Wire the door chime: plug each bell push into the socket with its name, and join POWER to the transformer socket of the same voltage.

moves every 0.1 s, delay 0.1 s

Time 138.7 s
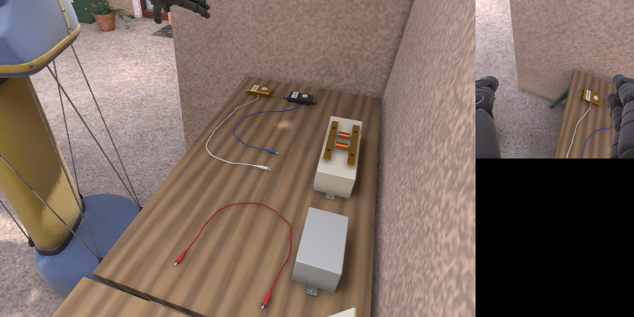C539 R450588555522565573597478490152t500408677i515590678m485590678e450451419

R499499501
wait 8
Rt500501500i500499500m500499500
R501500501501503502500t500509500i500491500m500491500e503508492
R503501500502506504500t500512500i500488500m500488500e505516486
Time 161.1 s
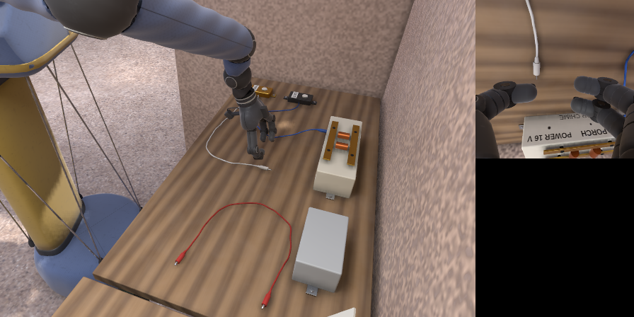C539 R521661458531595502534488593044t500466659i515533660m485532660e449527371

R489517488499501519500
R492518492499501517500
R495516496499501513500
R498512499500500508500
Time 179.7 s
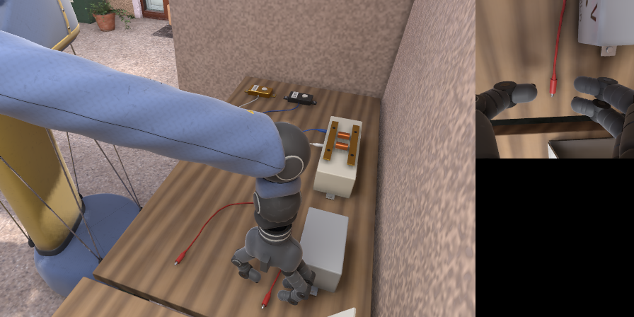C539 R518669343501600500590500457044t500466659i515533660m485533660e417537340

R500508500
hold
R499498501500500500500
hold
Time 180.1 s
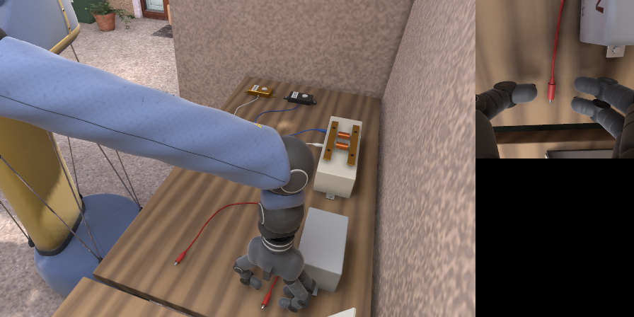C539 R518672343500600500590500457044t500466659i515533660m485533660e418538341

hold
hold
hold
R498497501
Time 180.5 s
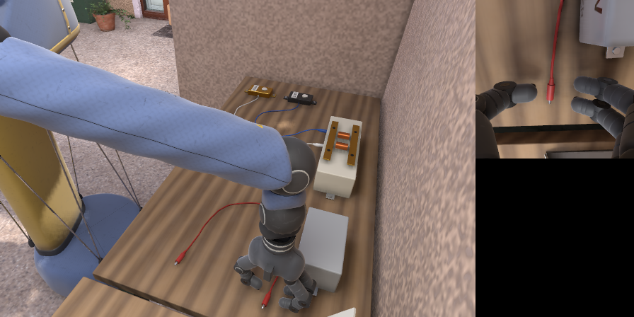C539 R518672343500600500590500457044t500466659i515533660m485533660e419539342

hold
R499497502
hold
hold
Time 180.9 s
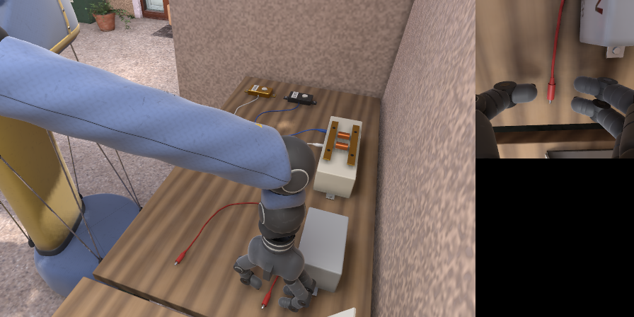C539 R518672343500600500590500457044t500466659i515533660m485533660e418538341

hold
R498504502500502500500t500506500i500492500m500491500
R497509504500504500500i500489500m500489500e505508505
R497512504m500493500e506508506
R499511503t500503500i500495500m500495500e507508507
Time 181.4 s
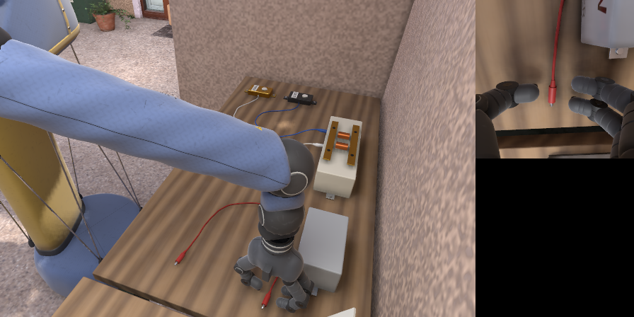C539 R518674344500600500589500454035t500470659i515527660m485527660e419540342

R499509501t500502500i500498500m500497500
R498507501t500502500
Rt500503500
Rt500502500i500498500m500498500
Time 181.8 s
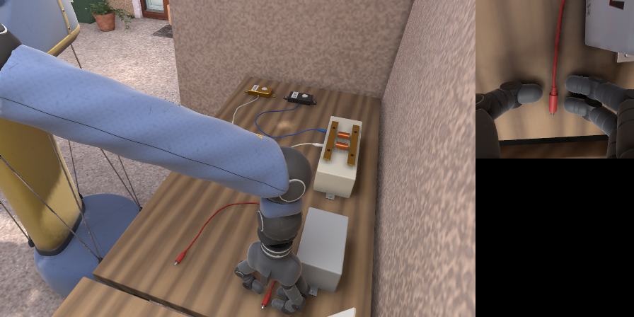C539 R518678344500600500589500454026t500474658i515522659m485522660e420541343

Rt500508496i500492497m500492497
Rt500514494i500487495m500488495
Rt500514493i500487495m500487495
Rt500514493i500487495m500487495
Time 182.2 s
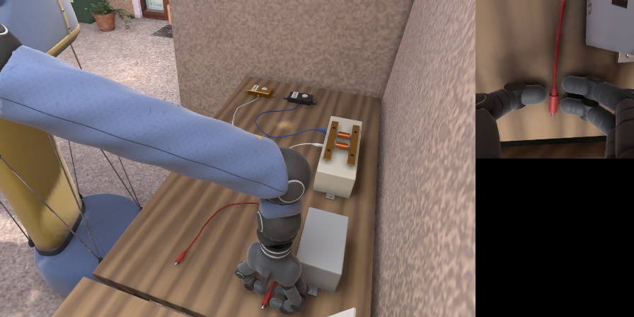C539 R518679344500600500589500454008t500484654i515513656m485514656e420542343

R498499501t500512495i500489497m500488497
Rt500513495i500490497
R497498502t500514494i500489496m500487496
R491496505499500498500t500515492i500488495m500486495
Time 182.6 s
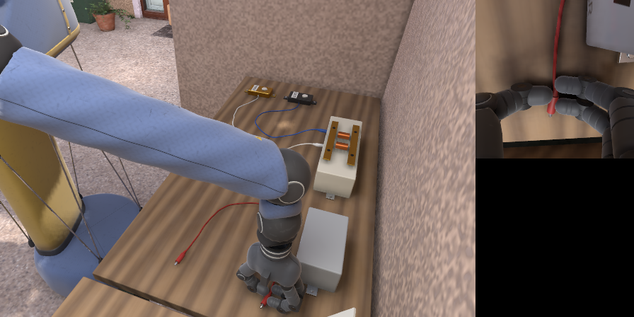C539 R518679344500600500589500454001t500486655i515509656m485511656e420542343

R483492510498500496500t500515491i500487494m500484494
R478486518496496494500t500516490i500487493
R478482526494491492500t500516491i500487494
R483482532494488490500t500514493i500490495m500487494
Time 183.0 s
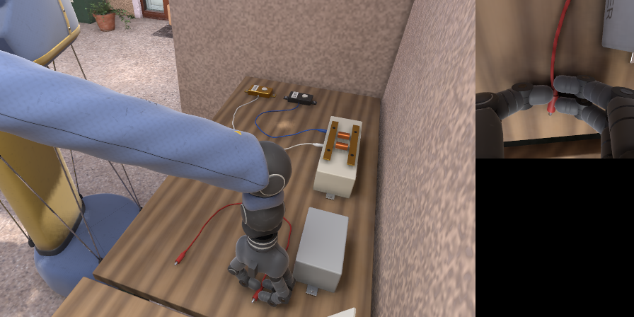C539 R512676348505600496590494456000t500487656i515508658m485511658e411539336

R488486534494487490500e481492488
R494489534493486491500i500489494m500486494e490495494
R498490534493485492500e493499496
R499491534493484492500t500515490i500488493m500484492e495502498
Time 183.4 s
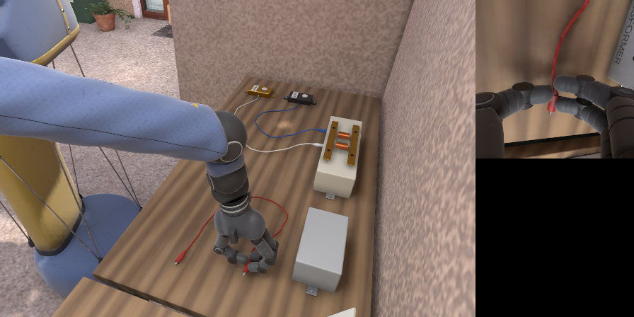C539 R507670362521597488594477476000t500487658i515508659m485511660e402535330

R501492535493485492500t500518488i500486491m500483490e500500500
R503493536492485492500t500520487i500485490m500481489
R504493537492484493500t500519488i500486491m500482490
R506493538493484494500t500515490i500488493m500485492
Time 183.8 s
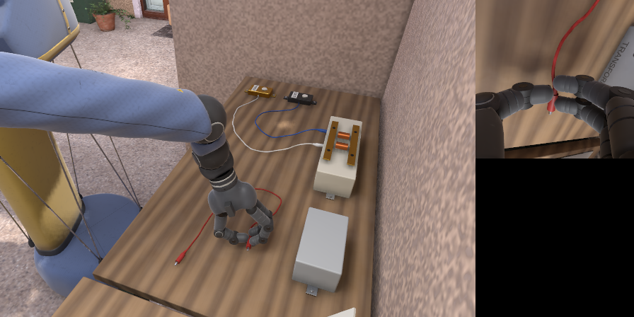C539 R508667376535592484593464501000t500487658i515507659m485511660e401535330

R507495538493484495500t500514491i500489494m500485493
R508496538492483495500e515502509
R509495540492483496500e518500510
R511495541493483498500t500515491e521501513
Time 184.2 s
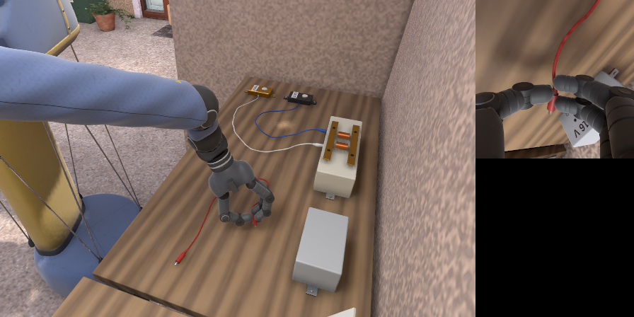C539 R512666392547587484587459528000t500487658i515507660m485511661e406536333

R512496541494483500500e523502516
R513497540495483503500e526499518
R514496539495482506500e529497521
R514496538496483507500e530495523
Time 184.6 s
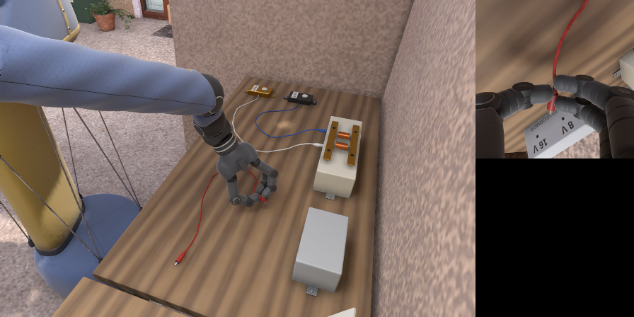C539 R517664410550586488576462553000t500487659i515507660m485511661e417536340

R514498536496484508500t500516489i500488492m500484491e531495525
R515497535496484509500t500516490e532495528
R515498534496484510500t500517489i500487492m500483491e533495531
R516499533497485510500m500484491e532496532
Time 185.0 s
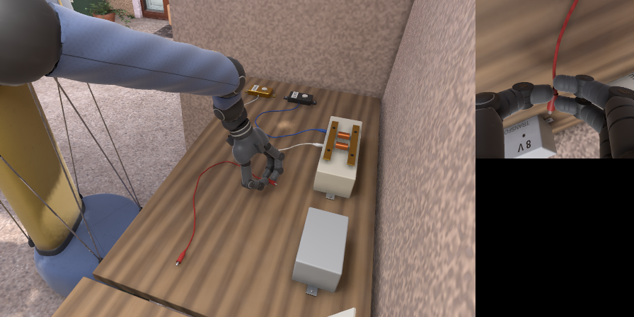C539 R523664425542591494564475573000t500487659i515507660m485511661e431533351

R516499531498485511500t500516490i500488492e531497534
R517499529498485511500e530498535
R518499527498485511500e531498539
R519501525498485511500t500518488i500486491m500482490e532499543
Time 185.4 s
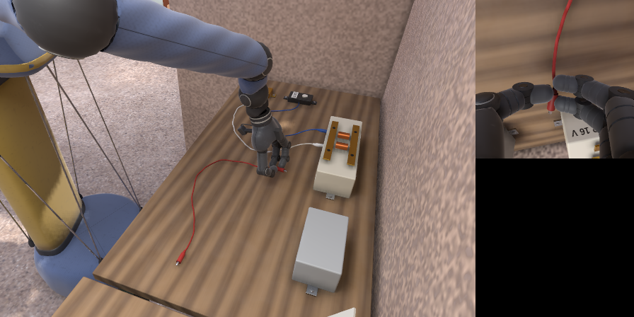C539 R530665439528596499549487586000t500487659i515507660m485510661e444531365

R520502523498485511500t500520487i500485490m500481489
R520504518498486512500t500521485i500484489m500480488
R521503514499489511500
R519503508499493509500
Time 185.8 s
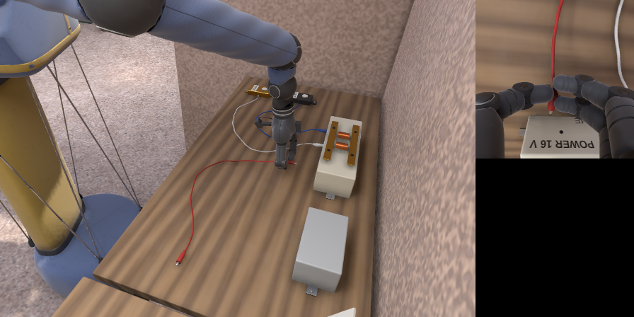C539 R540667449508600501528497596000t500487659i515506660m485510661e459530388

R516503502499497506500
R509502500500500503500t500518488i500486491m500482490
Rt500515490i500489493m500485492
hold
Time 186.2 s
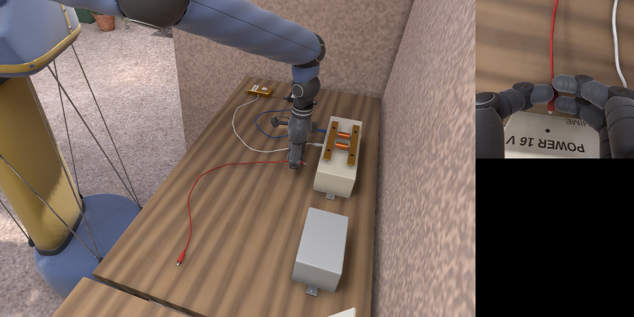C539 R545669450500600501524499597000t500487659i515506660m485510661e462532396

hold
hold
hold
hold
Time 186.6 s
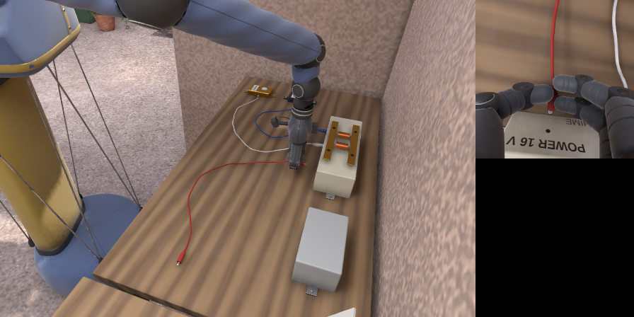C539 R545668450500600501524499597000t500487659i515507660m485511661e463532396

hold
R505498499
R511498497500501501500
R514499496500501502500
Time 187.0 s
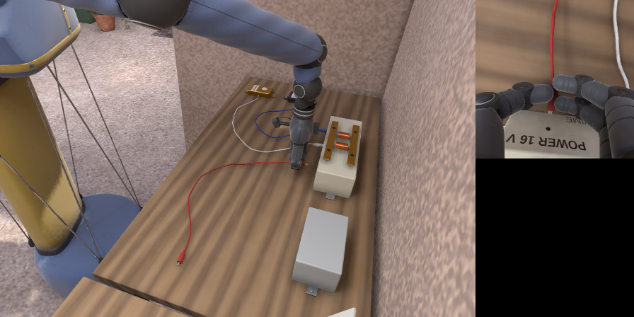C539 R547668450500600501524499597000t500487659i515507660m485511661e463532397

R515500496
R512499496500500501500
R507498498
R504498498
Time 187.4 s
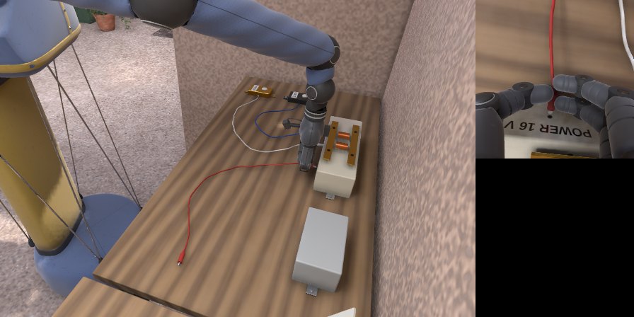C539 R553669448498600501525499597000t500487659i515507660m485511661e465534403

R503499498
hold
R501499500t500518488i500487491m500483490
Rt500519487i500485490m500481489
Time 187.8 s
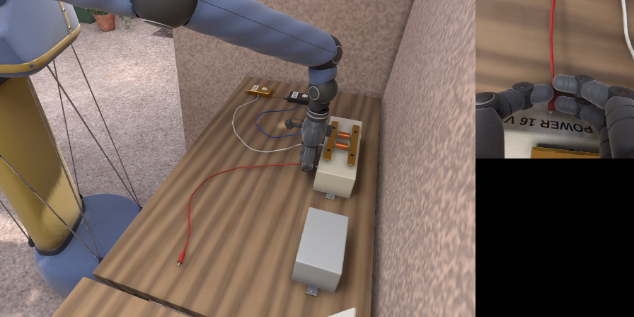C539 R554669447498600501525499597000t500487659i515507661m485511661e466534405

Rt500521485i500484488m500480488
hold
R502499499i500484489
R504498498
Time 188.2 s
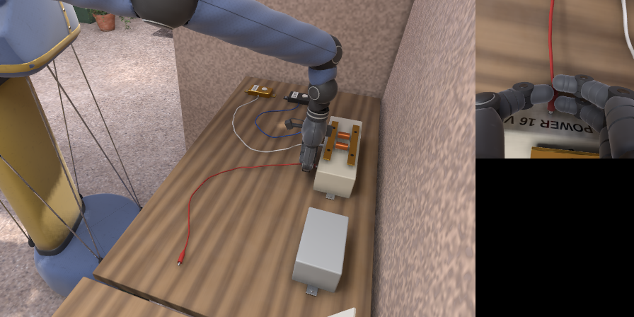C539 R554669447498600501525499597000t500487659i515506660m485511661e466534405

R506498498
R507498497
R507498497
R508498497
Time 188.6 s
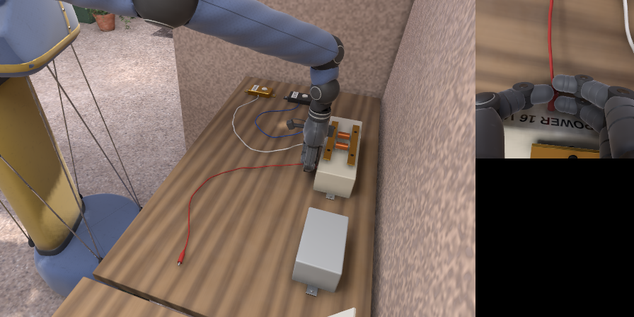C539 R556668447498600501525499597000t500487659i515506660m485511661e466535406

hold
R505498497
hold
hold
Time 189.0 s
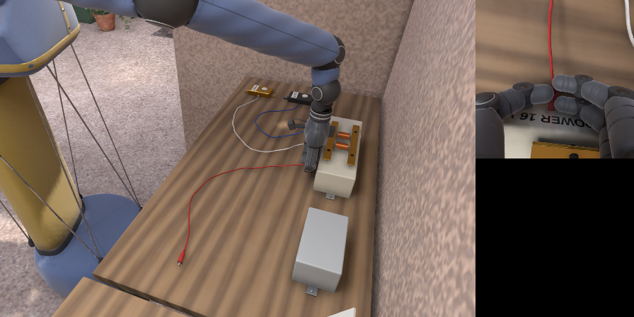C539 R556669447498600501525499597000t500487659i515506660m485511661e466535407

R503498499t500518487i500487490m500483490
R501498499500501500500t500504496i500503496m500498496
R501498500t500486499i500514498m500514498
R500498500t500479501i500521499m500517499
Rt500476503i500524501m500520500e503501507
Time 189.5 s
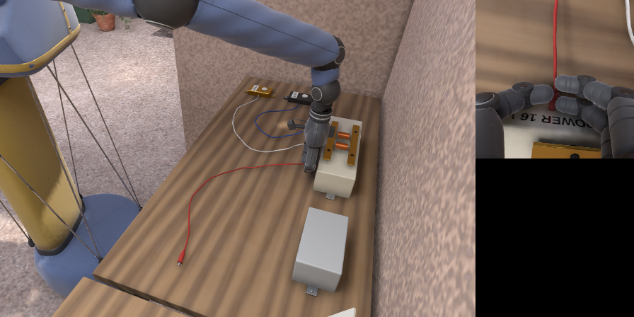C539 R556669447498600501525499597004t500486657i515511659m485513659e466535406

R497498501t500487502i500516501m500514501
R496497502t500496501i500508501m500507501
R496496501
R494492501499500497500t500502499
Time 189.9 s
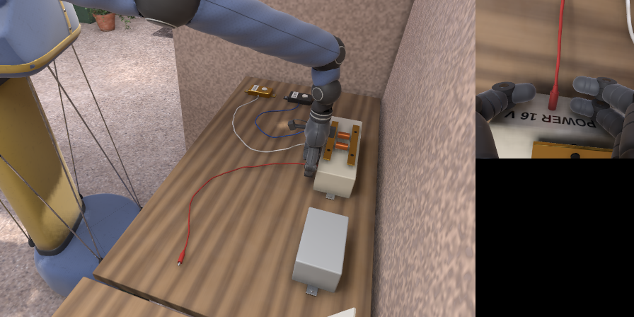C539 R556669447498600501525499597046t500464660i515532660m485532660e466534406

R489487499499501493500
R483483495500504489500
R478483491500508486500
R474484489501510485500
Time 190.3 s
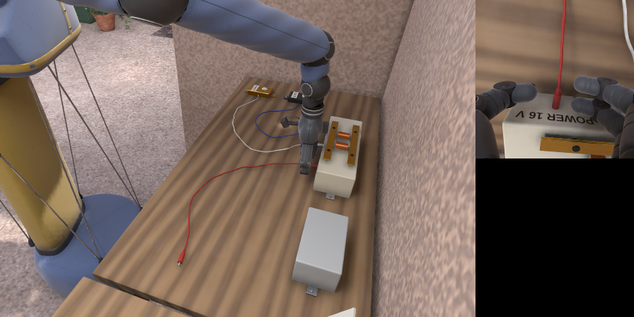C539 R552664445507600500528498596044t500466659i515533660m485533660e461530393

R473486486502511485500e469497449
R472489484502511485500e468498453
R471491482502512485500
R469493480502512486500
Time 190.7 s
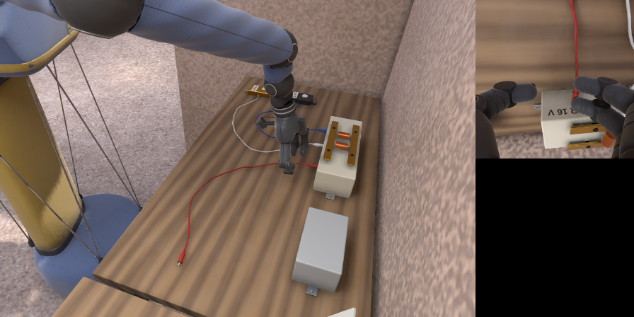C539 R542659439530595498541489590044t500466659i515533660m485533660e448527370

R468492478503513486500
R466494477503513487500e462509461
R465495475504514487500e461507463
R464496473504514488500
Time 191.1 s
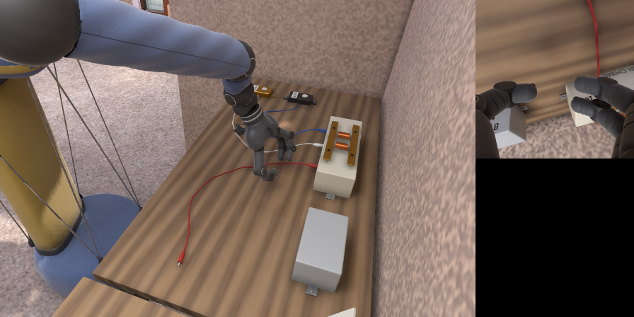C539 R527655427550586494556473579044t500466659i515533660m485533660e428530348

R462498470504515490500
R460498468505516493500
R459499467506516495500e459503472
R459500466507516497500
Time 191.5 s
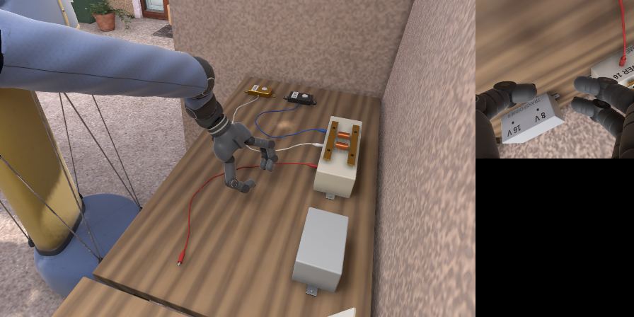C539 R513655415558580488566461564044t500466659i515533660m485533660e414533338

R460500466507516500500
R462502467507516504500
R464503469508516506500
R467504470508516508500e476494487
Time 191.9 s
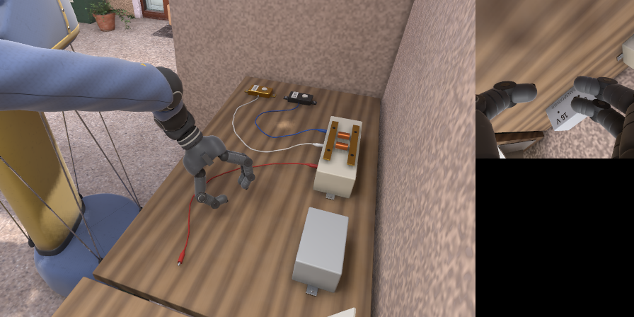C539 R495656398554582482581456539044t500466659i515533660m485533660e395533326

R469504472508515510500
R472504474508514511500
R473506475508513512500
R475507476508513512500
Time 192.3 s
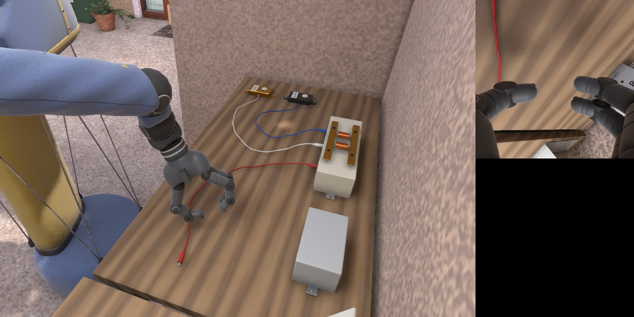C539 R483658387540590483591462518044t500466659i515533660m485533660e388531323

R477508478508513512500
R479510479508512513500
R481511481509512513500
R483513484508511512500e500500500
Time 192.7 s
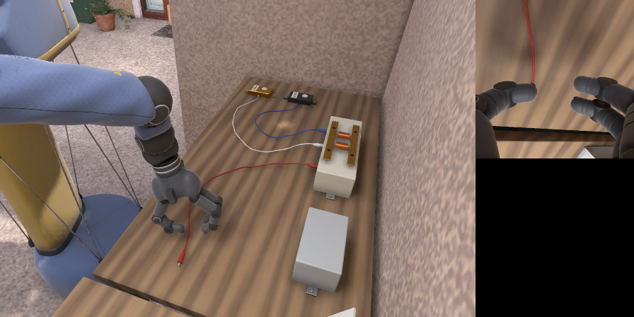C539 R472663377521597489598478496044t500466659i515533660m485533660e382530321

R486515486507509511500e505501502
R492514491506505509500
R495513495504502507500
R497507498502501504500
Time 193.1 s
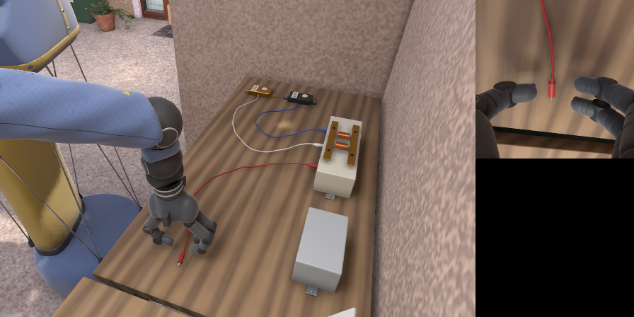C539 R466669371504600498598496482044t500466659i515533660m485533660e382531321

hold
hold
hold
R500505502500499500500t500506500i500496500m500496500
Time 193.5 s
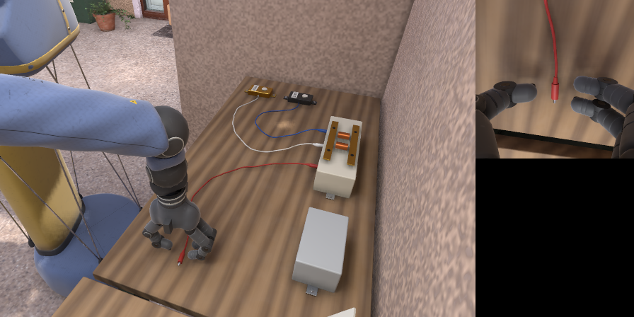C539 R466672370500600500598500481044t500466659i515533660m485533660e384531322

R501511503500498500500i500489500m500489500
R500513503
R500511502t500504500i500495500m500495500
R499509501i500497500m500497500
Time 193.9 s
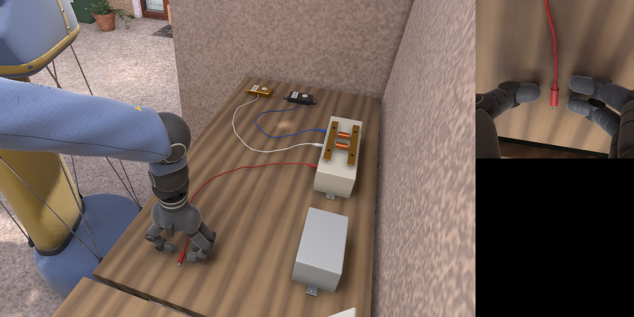C539 R466677371500600500598500482030t500472659i515524660m485524660e386534323

R499506500
R498505500t500502500
Rt500503500
Rt500506498i500494498m500494498
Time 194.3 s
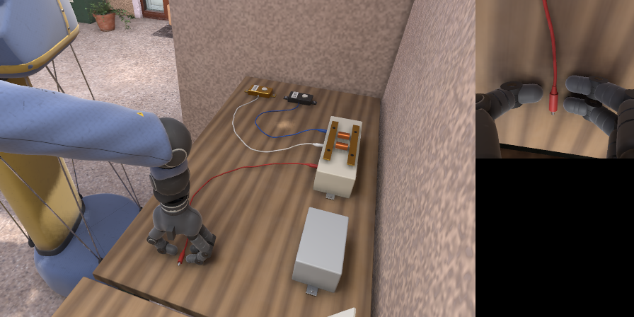C539 R466678371500600500598500482026t500474658i515523660m485523660e387534323

Rt500512494i500489495m500489495
Rt500516491i500485493m500485493
R498502501t500515492i500486494m500486494
Rt500512496i500489497m500489497
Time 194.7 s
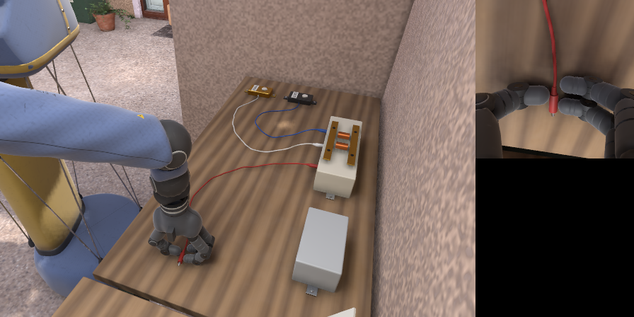C539 R466679371500600500598500482006t500485653i515513655m485514655e387535323

Ri500490498m500489498
R498498502499500500500t500513495i500489497m500488497
R499494502498499498500t500514493i500487495m500486495
R501488502497498495500t500515492i500486494m500485494
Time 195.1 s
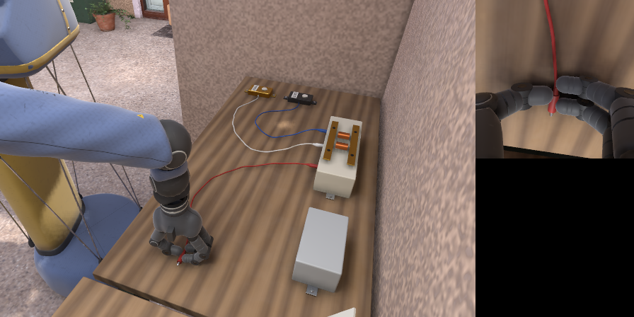C539 R466679371501600500598499482002t500486655i515511657m485512657e387534323

R503483501495495492500t500516491i500486493m500484493
R506482502493490490500t500517490i500486493
R508484502492487490500i500486492m500483492e492493497
R510486502491487490500t500518489i500485492e494495498
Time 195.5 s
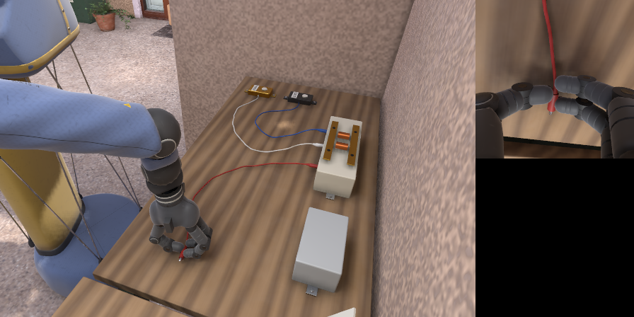C539 R468673371511599493599488491001t500486657i515509658m485511658e382533321

R513488502491486491500
R513491502490486492500t500519488i500485491m500483491
R514492501490486492500
R514492502490486492500
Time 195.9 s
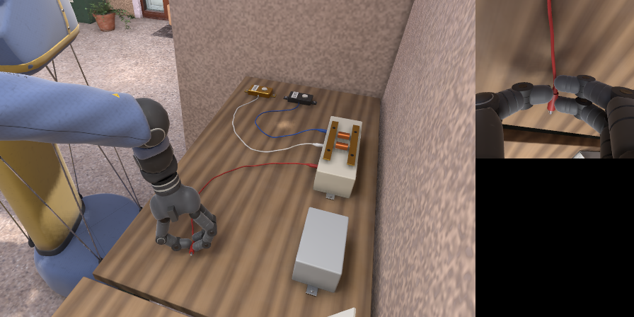C539 R474669371527595484596476514001t500487658i515508659m485511659e381531320

R515492501490485493500t500519487i500484490m500482490
R516493501490485494500
R517494501490485496500
R518495501490484497500e505499502
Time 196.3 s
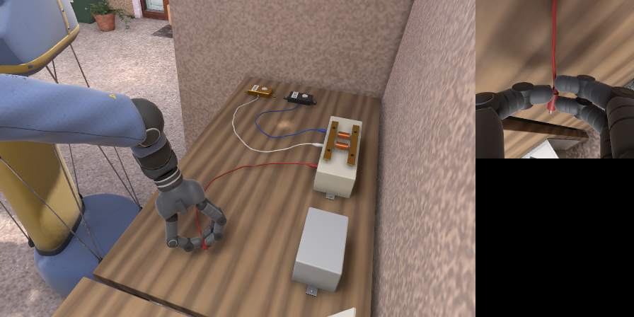C539 R482666371540589478587470538000t500487658i515508659m485511660e380532320

R520495501491484500500
R520495501492484503500
R521495501494484506500
R521495501496484508500
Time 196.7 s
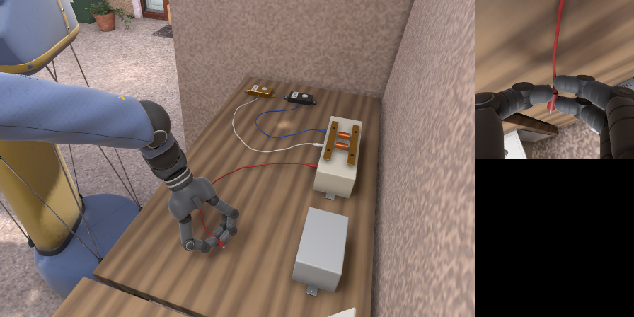C539 R490665371545586477575477562000t500486658i515508659m485511660e385531322

R520496500497485510500
R519498499498485511500
R520498499499486511500e526493512
R519499499500486512500e529492514
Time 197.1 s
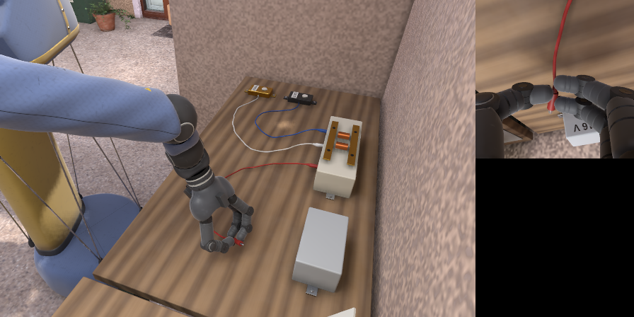C539 R500664371538591483561490579000t500486658i515508659m485511660e393529325

R519499500500486512500
R519500499501486513500
R518501499502486513500
R518501498503487513500
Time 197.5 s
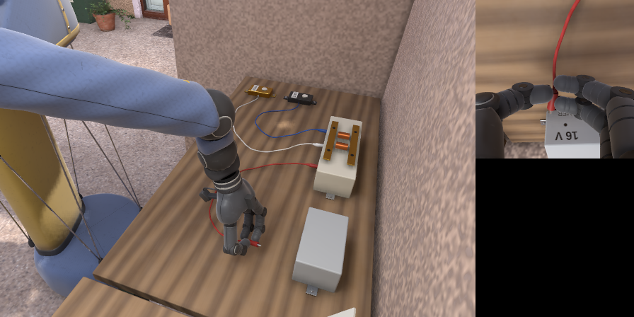C539 R508665370524597490543499590000t500486658i515508659m485511660e405526332

R516503498503488512500
R515504498503489511500
R512504498503493509500
R509503499503498507500
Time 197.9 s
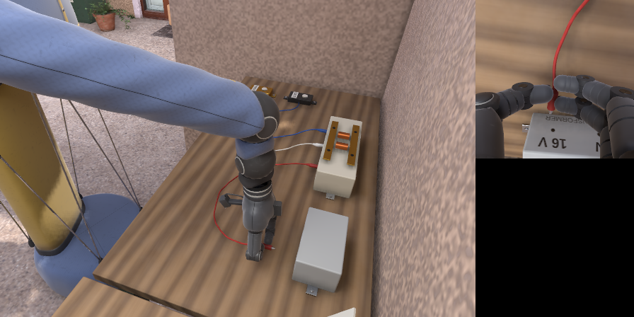C539 R516667369505600498524500597000t500486658i515508659m485511660e421527342

R504501500
R500499500
hold
hold
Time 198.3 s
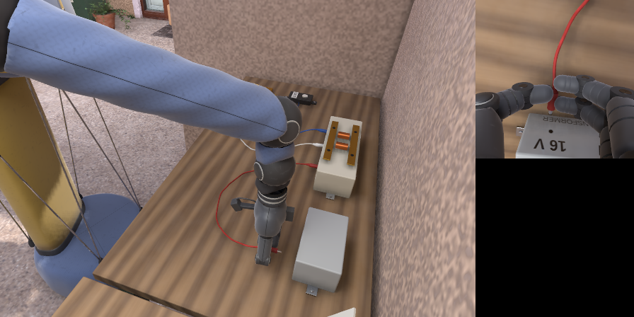C539 R517668369501600501524499597000t500486658i515508659m485511660e424528345

R505498500500500501500
R512499499
R517499498500501502500e521503519
R517499497500501502500
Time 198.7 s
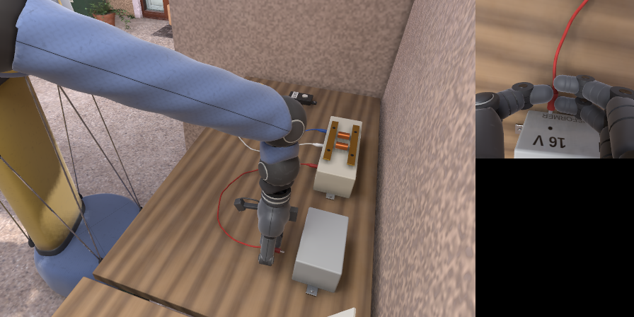C539 R520668369500600501524499597000t500486658i515508659m485511660e426528347

R514498498
R508499499
R505498499500500500500
R504498499
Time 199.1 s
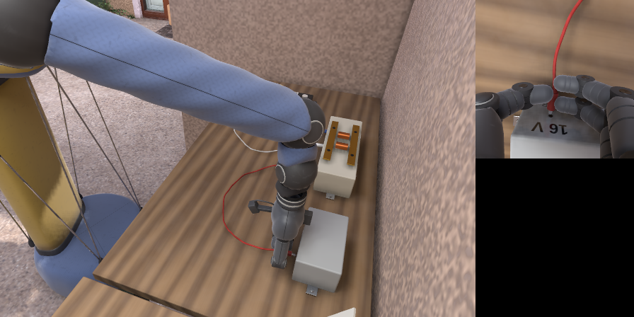C539 R526669367497600501525500597000t500486658i515508659m485511660e432529352

R502498499
hold
hold
R503498499
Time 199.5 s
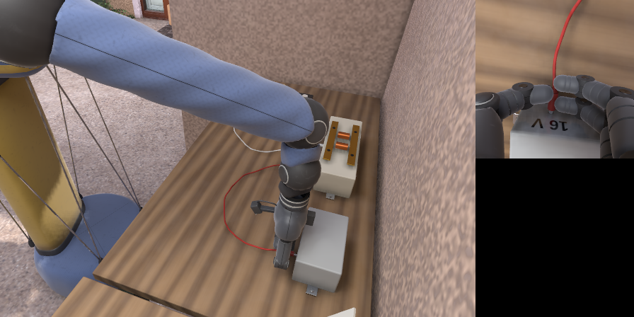C539 R527669367497600501525499597000t500487658i515508659m485511660e433529353

R505498498
R506498498
R506498498
R508498497
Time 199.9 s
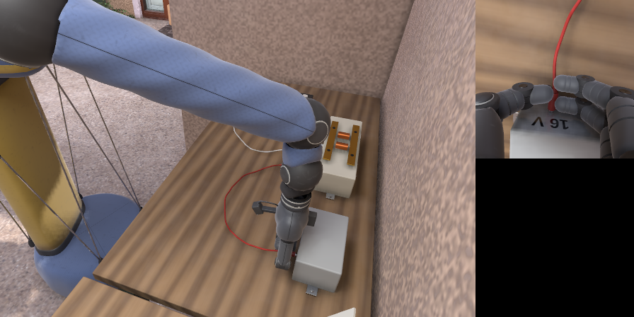C539 R528669367497600501525500597000t500487658i515508660m485511660e434530354

R509498497
R506498498
hold
hold
